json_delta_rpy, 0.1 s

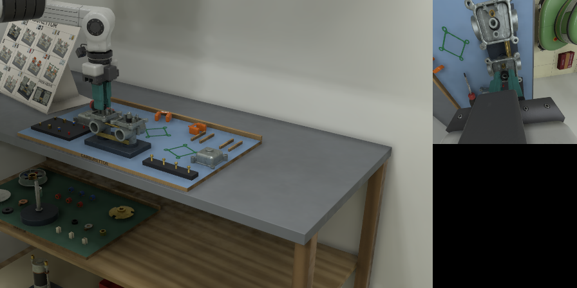R 624 35 130, 0 0 -100, -100 1 0, 18. Base. Camera -581 -1080 705, 78 48 -39, 53 -85 2

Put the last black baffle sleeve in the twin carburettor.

{"arm": {"position": {"x": 0.1, "y": 0.0, "z": -2.8}, "grip": 0.15}}
